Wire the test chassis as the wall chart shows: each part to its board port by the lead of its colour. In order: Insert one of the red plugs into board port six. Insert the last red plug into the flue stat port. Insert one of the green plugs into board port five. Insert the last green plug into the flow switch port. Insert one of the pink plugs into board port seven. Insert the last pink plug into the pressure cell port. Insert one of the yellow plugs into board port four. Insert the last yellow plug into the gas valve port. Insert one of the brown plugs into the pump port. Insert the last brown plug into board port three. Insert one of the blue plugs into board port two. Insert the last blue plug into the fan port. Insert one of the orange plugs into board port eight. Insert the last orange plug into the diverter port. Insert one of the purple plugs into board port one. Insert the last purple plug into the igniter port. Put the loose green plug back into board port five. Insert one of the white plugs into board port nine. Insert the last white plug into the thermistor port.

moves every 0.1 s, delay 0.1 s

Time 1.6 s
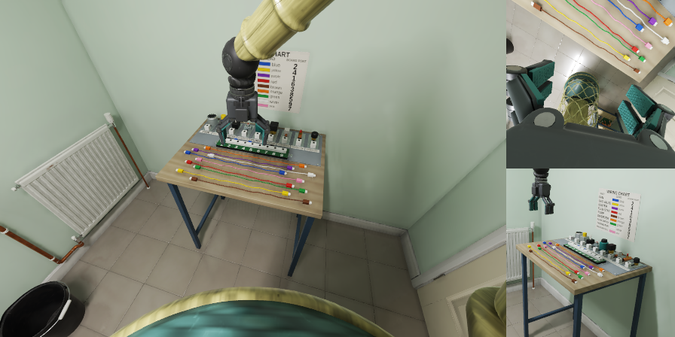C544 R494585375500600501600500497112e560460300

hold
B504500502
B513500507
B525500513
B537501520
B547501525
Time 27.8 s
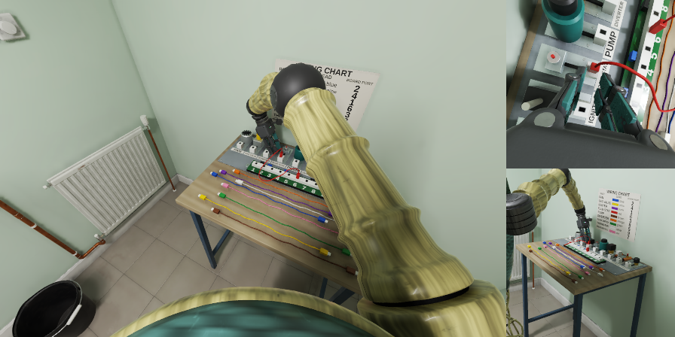C544 R527644446542588478454500411026e524539354

R481462507e495488495
R479463499502500504506
R474467487505500509500
R473473474507500514508
R473480464509500518500
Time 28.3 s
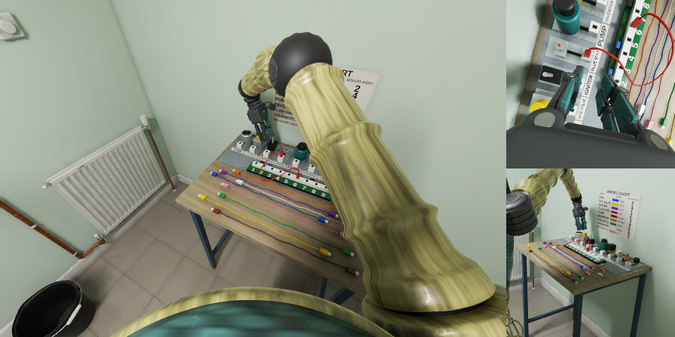C544 R515626442531594485455501411039e524519346

R473486460510501521503e526433470
R473489458509501521500e533442472
R473491458509500521504e535450473
R472494457510500520500e538459476
R471500456510500520503e541469481
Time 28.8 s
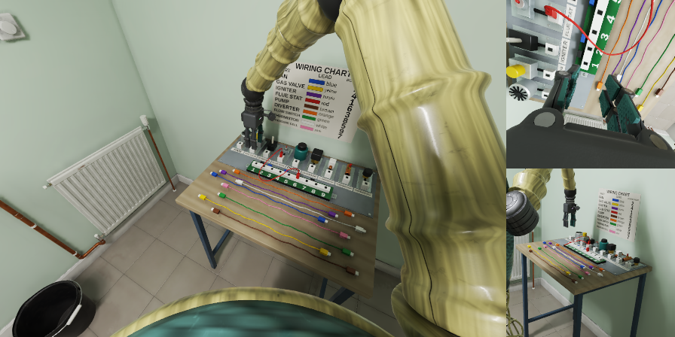C544 R499620419494600504455501411046e539488331

R472505456509500521500
R472510457508500520503
R473514459508500519500
R472518458509500518500
R473520458509500518500
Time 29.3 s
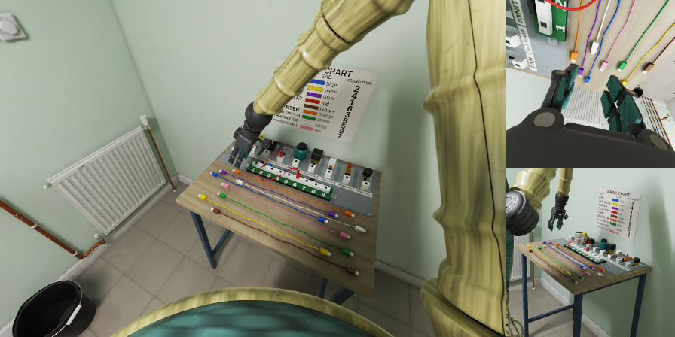C544 R484626396460589521455501411052e559483328

R475522460508500518500
R478525465507500517500
R484528474506500515500e540549530
R489532483505500512500e536555530
R494530491504499509500e531552525
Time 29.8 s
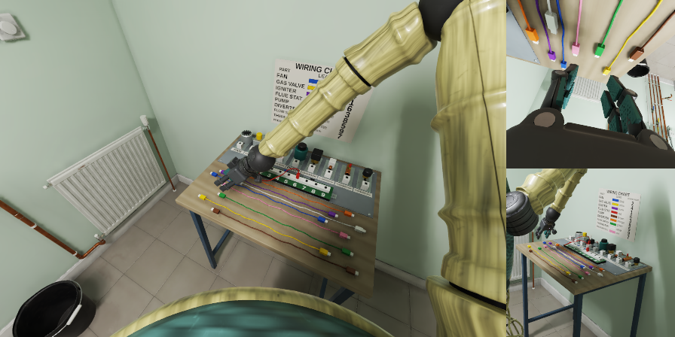C544 R474638380439573531454500411052e575498338

R498524497503499507500e524542518
R500515500502500504500e516527511
Re508513505
hold
hold
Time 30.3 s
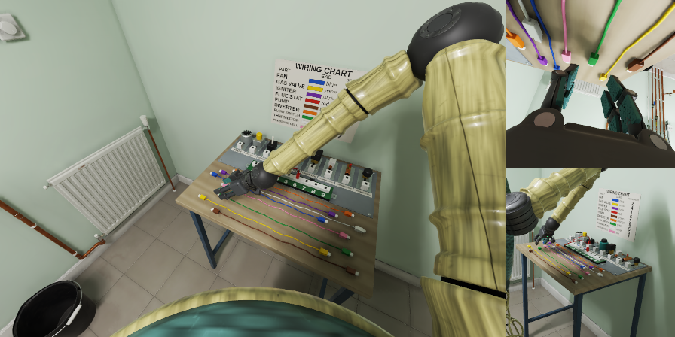C544 R473647379434567533455500411052e585516346

hold
R500502500502500504495
R499504501504500508487
R500506502505501510500e535543507
R499506502506501512490e539551505
